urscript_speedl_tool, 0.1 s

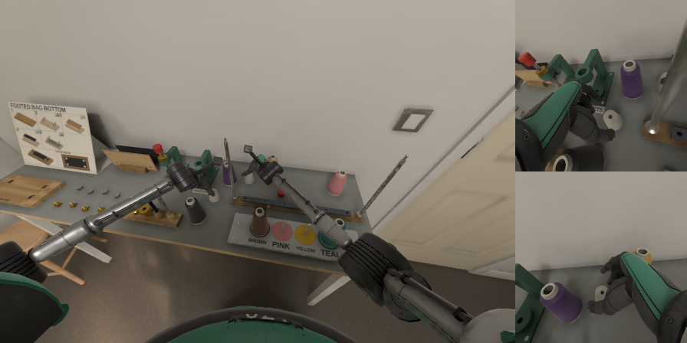R -39 517 540, -61 73 32, 45 -1 89, 43, tips 15 7 124, 15 86 125, 6 44 75, -10 40 66, -21 39 59. L -189 516 434, 23 96 12, 44 0 -90, 43, tips 15 -7 125, 15 -87 126, 6 -43 74, -10 -41 66, -22 -39 59. Base. Head 4 44. Camera 596, 0 71 71, 100 0 0

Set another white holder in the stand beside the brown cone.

speedl(in_tool([-0.030, -0.002, 0.026, 0.00, 0.00, 0.00]), a=5) # right
rq_move(145) # right
set_thumb([0.000, 0.020, 0.000]) # right
set_index([0.005, -0.021, 0.000]) # right
set_middle([0.000, 0.000, 0.000]) # right
set_ring([0.000, 0.000, 0.000]) # right
set_little([0.000, 0.000, 0.000]) # right
speedl(in_tool([0.000, 0.000, 0.000, 0.00, 0.00, 0.00]), a=5) # left
rq_move(141) # left
set_thumb([0.000, 0.000, 0.000]) # left
set_index([0.000, 0.000, 0.000]) # left
set_middle([0.000, 0.000, 0.000]) # left
set_ring([0.000, 0.000, 0.000]) # left
set_little([0.000, 0.000, 0.000]) # left
set_base([0.000, 0.000, 0.00])
set_head([0.00, 0.00])
